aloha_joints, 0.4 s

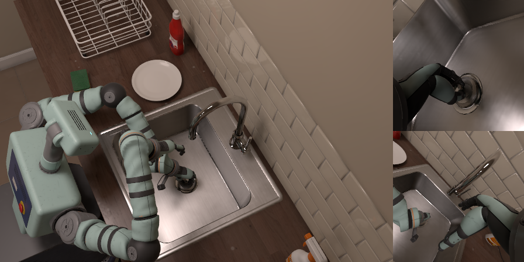R joints 150 79 -69 105 -126 131 -166, 477 -185 391, 0 0 -100, 100 0 0, 81, tips 13 -10 103, 18 89 104, 3 90 105. L joints 137 17 -110 85 89 -56 106, 568 -152 18, 0 -1 -100, -94 34 0, 8, tips 8 -30 103, 19 -50 104, 3 -51 104. Torso joints 71. Camera 247 -764 1689, 24 42 -88, 89 -45 3
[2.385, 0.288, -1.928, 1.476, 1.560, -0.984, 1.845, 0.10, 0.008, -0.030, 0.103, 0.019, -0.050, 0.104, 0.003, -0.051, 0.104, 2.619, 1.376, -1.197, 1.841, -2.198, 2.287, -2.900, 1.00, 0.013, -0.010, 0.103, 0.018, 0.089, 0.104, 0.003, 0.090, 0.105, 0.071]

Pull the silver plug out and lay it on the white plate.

[2.393, 0.288, -1.927, 1.484, 1.568, -0.993, 1.847, 0.17, 0.008, -0.027, 0.103, 0.019, -0.054, 0.104, 0.003, -0.054, 0.104, 2.629, 1.376, -1.198, 1.840, -2.199, 2.294, -2.903, 1.00, 0.013, -0.010, 0.103, 0.018, 0.089, 0.104, 0.003, 0.090, 0.105, 0.071]
